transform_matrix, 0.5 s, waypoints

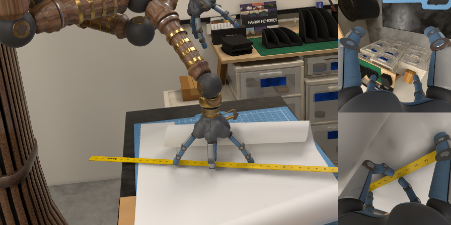R 668 -264 18, -2 1 -100, -19 -98 -1, 23, tips 0 -15 163, 128 0 170, 0 28 164, -129 1 170. L 780 383 325, 43 8 -90, -55 -76 -34, 195, tips 0 110 179, 110 0 179, 0 -110 179, -110 0 179. Camera 514 -1871 854, 1 93 -37, 99 -5 -9
right matrix: 0.982 -0.187 -0.019 0.668 -0.186 -0.982 0.009 -0.264 -0.020 -0.006 -1.000 0.018; gripper: 0.023; thumb: 0.000 -0.015 0.163; index: 0.128 0.000 0.170; middle: 0.000 0.028 0.164; ring: -0.129 0.001 0.170
left matrix: 0.711 -0.555 0.431 0.780 -0.644 -0.760 0.085 0.383 0.281 -0.338 -0.898 0.325; gripper: 0.195; thumb: 0.000 0.110 0.179; index: 0.110 0.000 0.179; middle: 0.000 -0.110 0.179; ring: -0.110 0.000 0.179

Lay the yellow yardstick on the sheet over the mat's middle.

right matrix: 1.000 0.019 -0.012 0.734 0.019 -1.000 0.004 -0.272 -0.012 -0.004 -1.000 0.018; gripper: 0.008; thumb: 0.000 -0.011 0.161; middle: 0.000 0.023 0.161; ring: -0.128 0.000 0.171
left matrix: 0.711 -0.555 0.431 0.780 -0.644 -0.760 0.084 0.382 0.281 -0.338 -0.898 0.325
